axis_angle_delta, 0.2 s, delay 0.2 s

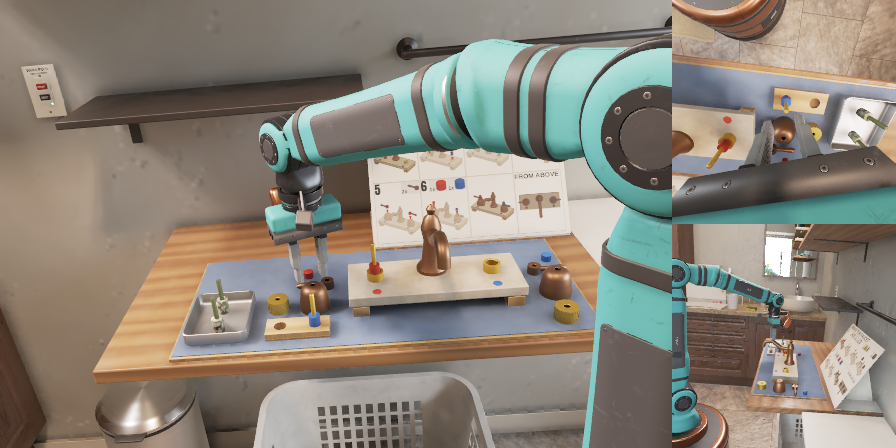R 532 263 884, 0 -1 -100, -20 98 -1, 30. Camera -289 292 1364, 90 -8 -44, -14 -99 -9

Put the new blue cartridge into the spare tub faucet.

position: -0.4 0.5 -1.2; rotation: 0.81 0.33 0.49 0.4; gripper: 3.0
